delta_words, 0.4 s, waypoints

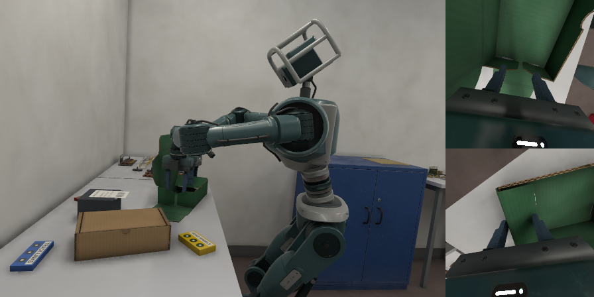R -116 323 1279, -2 100 -10, -17 -10 -98, 51. L -159 302 1081, -2 100 2, 98 2 -17, 55. Base. Camera 379, 1 12 99, 100 -8 0

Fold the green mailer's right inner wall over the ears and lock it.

R left 4 down 26 away 4 tipaway 7 cw 1 tipleft 11 close 11 L right 1 down 11 near 1 tipright 1 open 1 B500500500
